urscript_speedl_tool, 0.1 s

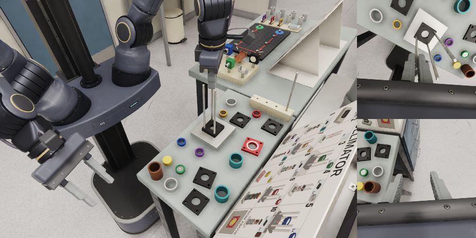R -214 453 243, 57 77 -30, -46 0 -89, 48. L 58 433 554, 0 100 0, -29 0 -96, 5. Base. Camera 630, -7 72 69, 100 9 0

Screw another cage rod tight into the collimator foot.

speedl(in_tool([0.000, 0.000, 0.000, 0.00, 0.00, 0.00]), a=5) # right
rq_move(145) # right
speedl(in_tool([0.000, -0.002, -0.007, 0.00, 0.00, 1.33]), a=5) # left
rq_move(208) # left
set_base([0.000, 0.000, 0.00])
